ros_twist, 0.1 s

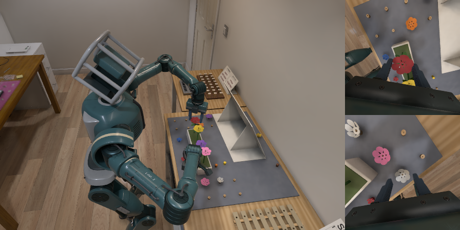R 364 -198 60, 0 0 -100, -50 -86 0, 55. L 453 122 166, 0 0 -100, 87 -50 0, 53. Base. Camera 174 -807 1000, 12 76 -64, 99 -14 2

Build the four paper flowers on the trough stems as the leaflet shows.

right_twist: {linear: {x: 0.000, y: 0.000, z: 0.000}, angular: {x: 0.00, y: 0.00, z: 0.00}}
right_gripper: {position: 0.055}
left_twist: {linear: {x: 0.000, y: 0.000, z: -0.013}, angular: {x: 0.00, y: 0.00, z: 0.00}}
left_gripper: {position: 0.050}
cmd_vel: {linear: {x: 0.000, y: 0.000}, angular: {z: 0.00}}
